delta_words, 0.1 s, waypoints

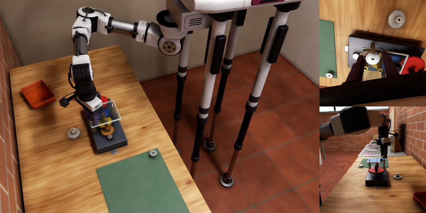R -255 865 755, -1 100 0, -72 0 70, 38. Base. Camera 1850, 1 73 69, 100 -1 0

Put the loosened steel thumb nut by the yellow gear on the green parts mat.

R right 0 cw 44 B500500500
